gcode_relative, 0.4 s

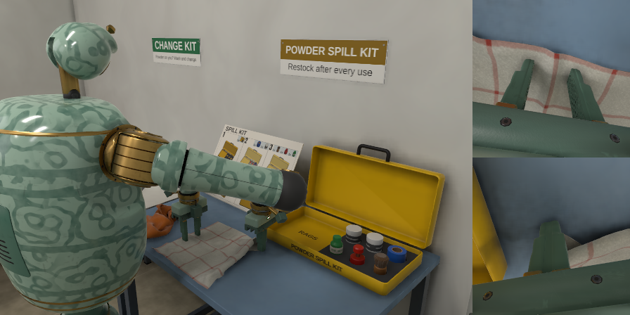R 460 -247 13, 0 0 -100, -100 0 0, 0. L 380 -21 13, 0 0 -100, 99 -12 0, 40. Base. Camera -407 -864 653, 73 60 -31, 63 -78 -2

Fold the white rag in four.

T1 G91 G1 X13.7 Y-28.4 Z0.0
